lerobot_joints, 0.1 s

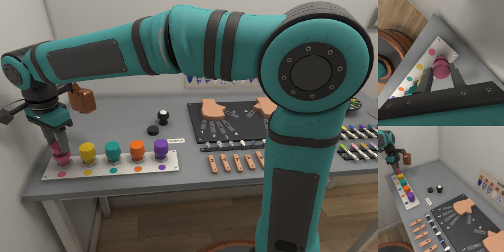R joints -73 5 102 0 73 96, 244 609 84, 0 0 -100, 39 92 0, 40. Camera -226 234 527, 81 3 -59, 8 -100 5
{"j1.pos": -73.2, "j2.pos": 4.9, "j3.pos": 102.3, "j4.pos": 0.1, "j5.pos": 72.7, "j6.pos": 96.2, "grip.pos": 36}

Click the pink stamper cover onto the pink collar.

{"j1.pos": -73.1, "j2.pos": 5.2, "j3.pos": 103.3, "j4.pos": 0.1, "j5.pos": 71.4, "j6.pos": 96.1, "grip.pos": 27}
